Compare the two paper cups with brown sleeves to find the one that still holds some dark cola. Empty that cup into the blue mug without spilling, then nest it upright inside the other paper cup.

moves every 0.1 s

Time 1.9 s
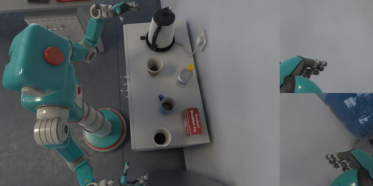C572 R501661240553489584585510448064t510492581i514569582m503570583r492570580l481569568e440699248 L495647382559487420430540442064t510508581i514431582m503430583r492430580l481431568e438697371

R499500500 L499499500
Lt500501500i500498500
Lt500505498i500493497m500496498r500498499
L498500500t500511494i500488493m500490494r500493496l500496498
Lt499514491i500482488m500487492r500487492l499492494
Lt500512490i500488491m500488492r500486491l498488489
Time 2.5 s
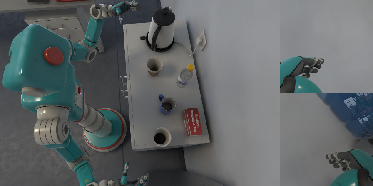C572 R501661240553489584585510448064t510492581i514569582m503570583r492570580l481569568e440699248 L495647382559487420430540441064t510517577i514421577m503422578r492424577l481429566e438697371

Lt500508493i500491492m500490493r500491494l498488488
Li500495494r500493495
hold
Li500497496
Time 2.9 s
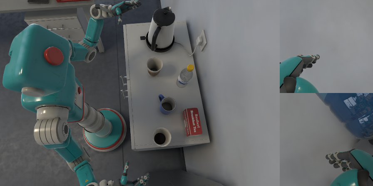C572 R501661240553489584585510448064t510492581i514569582m503570583r492570580l481569568e440699248 L495647382559487420430540442064t510525570i514413572m502413571r492413570l480418556e438697371

Li500498497
hold
hold
L499500499
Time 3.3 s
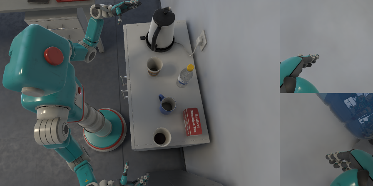C572 R501661240553489584585510448064t510492581i514569582m503570583r492570580l481569568e440699248 L495647382559487420430540442064t510525570i514413572m502412571r492412569l480417555e438697371

L502500498499501500500
L508501494498503501500
L515502489496506502500
L523503483494509503500
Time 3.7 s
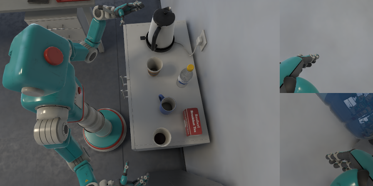C572 R501661240553489584585510448064t510492581i514569582m503570583r492570580l481569568e440699248 L499648379555485418426537444064t510525570i514412571m502412571r492412569l480417555e440697370

L529503475494512504500
L534503466494515505500
L537502456495517506500
L539502446497519508500
